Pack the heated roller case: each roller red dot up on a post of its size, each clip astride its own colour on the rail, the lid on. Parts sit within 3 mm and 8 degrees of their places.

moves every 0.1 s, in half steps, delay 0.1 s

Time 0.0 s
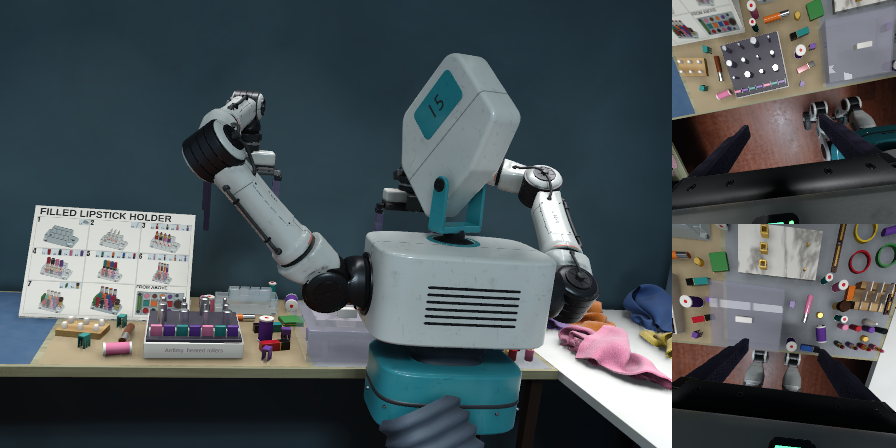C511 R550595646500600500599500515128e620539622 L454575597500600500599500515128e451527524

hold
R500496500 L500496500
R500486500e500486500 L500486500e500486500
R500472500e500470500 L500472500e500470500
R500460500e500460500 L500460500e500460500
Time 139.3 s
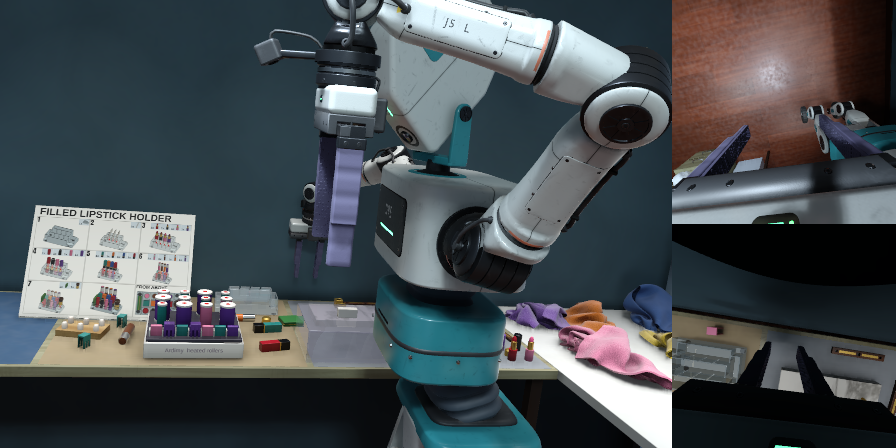C511 R488634730496599515598501520047e542539671 L502542428500600500486500599128e574494423

hold
hold
hold
hold
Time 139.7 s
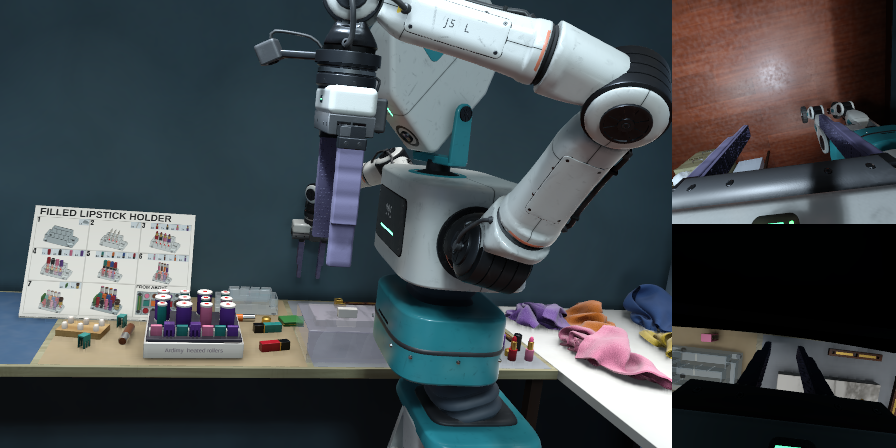C511 R490634732496599516598501517047e541539671 L502542428500600500486500599128e574494423

B504500501
B516500503
B531500506
B544500509
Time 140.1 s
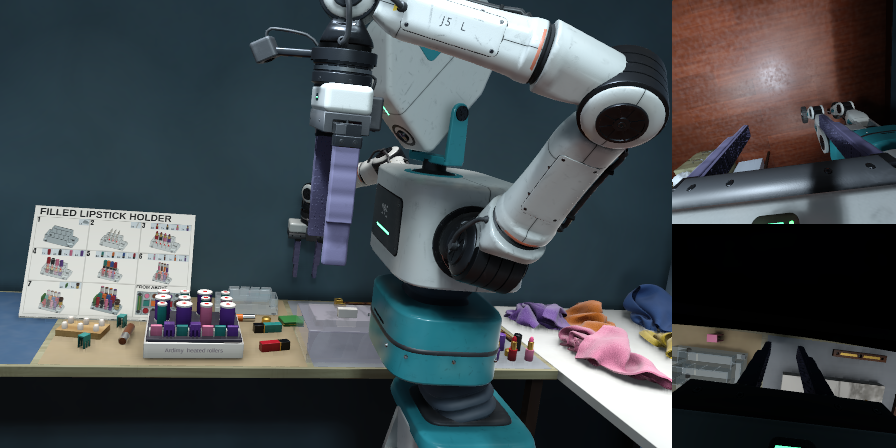C511 R484634731495599516598502518047e538539671 L499542427499600500485500599128e572494423

B551501511
B551501511
B545500509
B533500507
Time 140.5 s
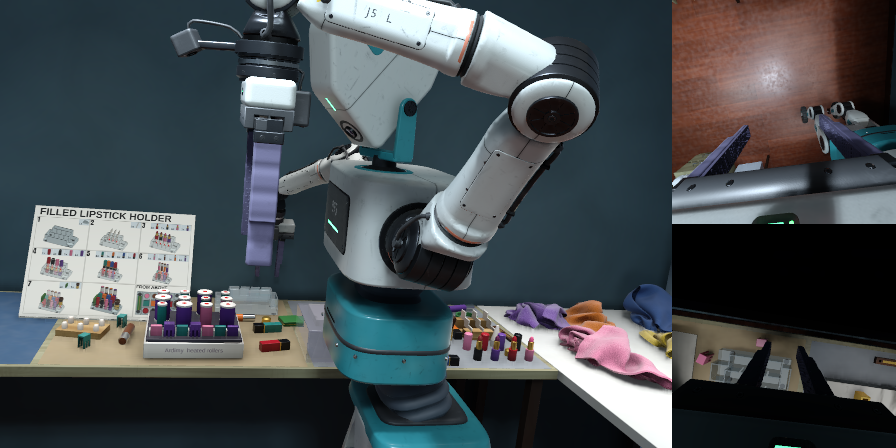C511 R456634724496599516598501521047e513539667 L479543421500600500482500598128e555494420

B518500504
hold
hold
hold
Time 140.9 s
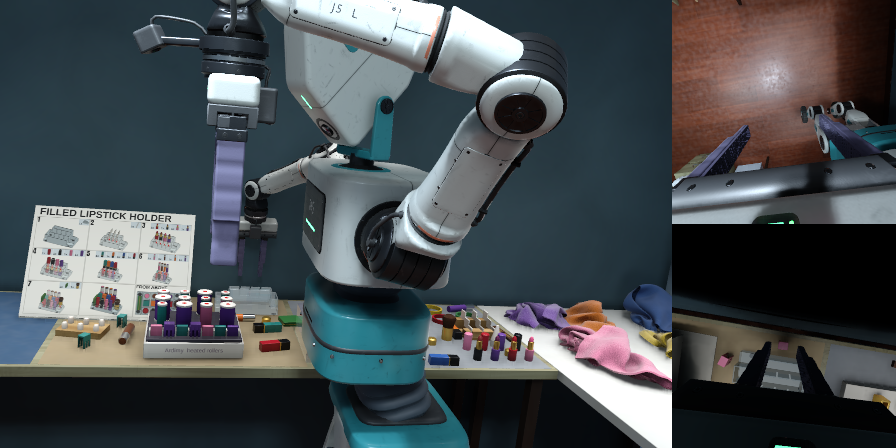C511 R447634723496599516597501522047e501539665 L474543419500600500481500598128e546494419

hold
hold
hold
hold
R498518498
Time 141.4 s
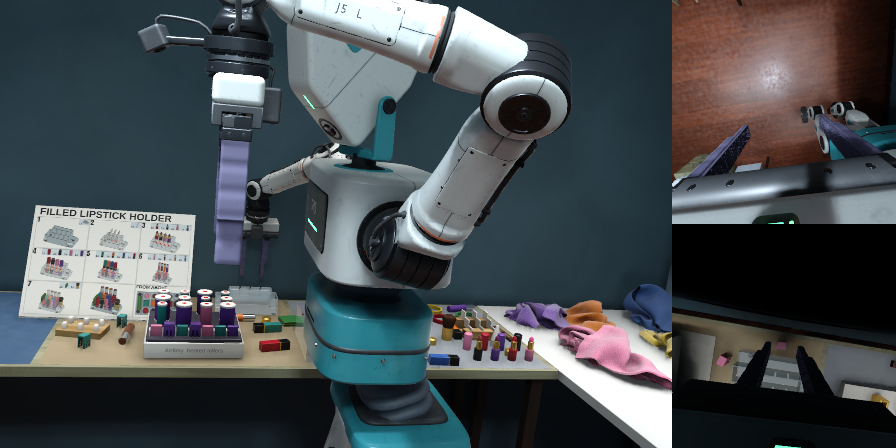C511 R447634723495599516597501522047e502539665 L474542419500600500481500598128e547494419

R496534498
R494534498
R496524498
R498512498
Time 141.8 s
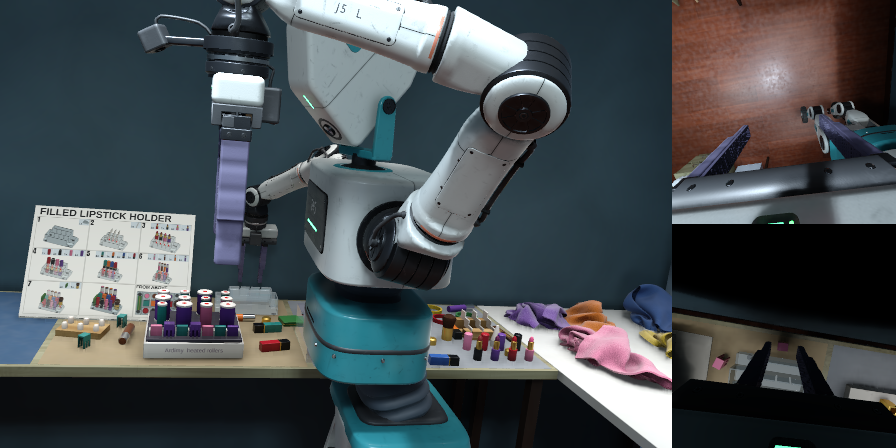C511 R447640722495599516597501522047e500542665 L474542419500600500481500598128e547494419

hold
hold
hold
hold
R502516500502498500500
